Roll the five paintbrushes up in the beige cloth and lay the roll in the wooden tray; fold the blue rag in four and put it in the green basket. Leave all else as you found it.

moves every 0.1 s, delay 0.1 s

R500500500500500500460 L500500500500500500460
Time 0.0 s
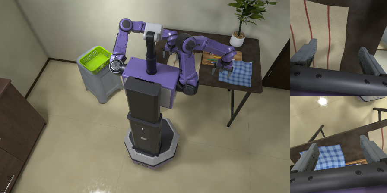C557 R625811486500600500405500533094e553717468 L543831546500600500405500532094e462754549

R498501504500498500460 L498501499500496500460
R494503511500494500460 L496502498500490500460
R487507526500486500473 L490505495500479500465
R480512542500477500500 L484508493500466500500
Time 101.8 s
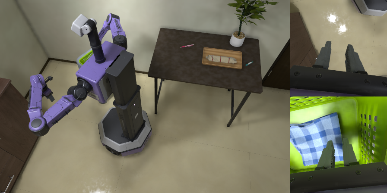C557 R380908624499600500566501575022e429788612 L322835456500600500584500445035e347781375

R497440501499500500540
R491432503499500500540e512463477
R488428503499500500540e511465475
R486427503499501500532e509468475
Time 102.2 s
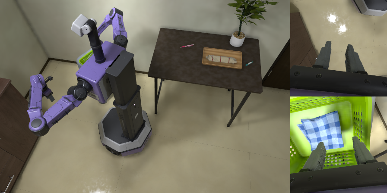C557 R379889624499600500566501576076e437777613 L322835456500600500584500445035e347781375

R487431503
R489443503
R492459502
R495476501
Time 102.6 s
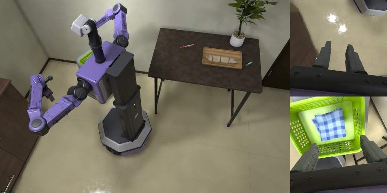C557 R377868620499600500566500575094e446767612 L322835456500600500584500445035e347781375

hold
hold
hold
hold
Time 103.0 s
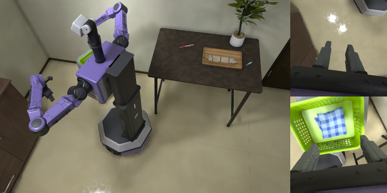C557 R376864620500600500566500575094e447764611 L322835456500600500584500445035e347781375

hold
hold
hold
hold
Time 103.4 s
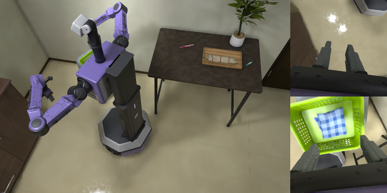C557 R376864620500600500566500575094e447764611 L322835456500600500584500445035e347781375

hold
hold
